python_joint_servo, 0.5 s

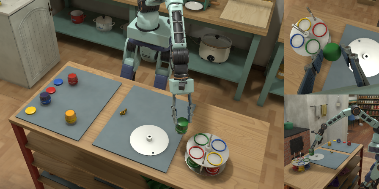R joints -43 49 -12 75 16 28 -9, 636 432 980, 41 28 -87, 57 -82 0, 53. Torso joints 397. Base. Camera 1587 621 1999, -68 -28 -68, -40 91 3
arm.servo_j([-0.746, 0.856, -0.203, 1.302, 0.272, 0.481, -0.158])
arm.gripper.move(0.053)
torso.move(0.397)
base.move(0.000, 0.000, 0.000)

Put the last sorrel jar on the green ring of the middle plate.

arm.servo_j([-0.816, 1.030, -0.200, 0.967, 0.239, 0.631, -0.094])
arm.gripper.move(0.040)
